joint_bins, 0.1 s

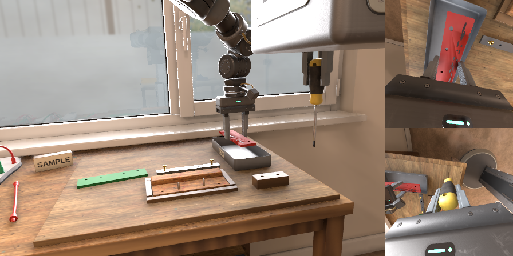R joints 114 6 -112 118 -62 13 -97, 417 -52 997, 0 0 -100, -89 -46 0, 33. L joints 87 -4 -126 48 -60 21 -21, 632 84 825, 0 0 -100, -17 98 0, 46. Torso joints 751. Camera -193 266 1048, 97 -6 -23, -7 -100 -5

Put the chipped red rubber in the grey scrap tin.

128 128 128 128 128 128 128 3 127 126 126 124 128 131 126 100 128
